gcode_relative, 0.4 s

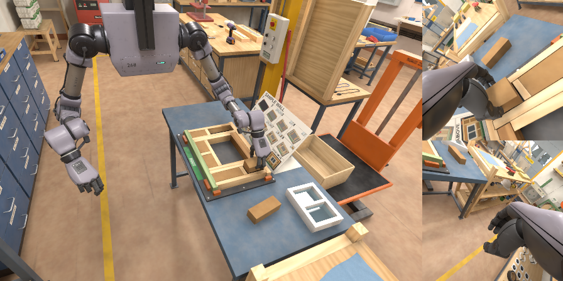R 400 -291 161, 0 0 -100, 87 50 0, 29, tips 15 25 124, 22 69 126, 5 68 125, -11 40 66, -27 38 60. L 420 425 96, -12 7 -99, -99 1 12, 50, tips 15 -14 124, 23 -79 125, 5 -79 125, -12 -43 56, -28 -40 51. Base. Camera 1070 -152 894, -69 34 -64, 38 92 8

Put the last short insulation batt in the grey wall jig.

T1 G91 G1 X0.0 Y0.0 Z0.0 A0.0 B0.0 C0.0 S28.6
T2 G91 G1 X2.4 Y-2.6 Z-7.3 A0.0 B-0.3 C0.0 S35.3
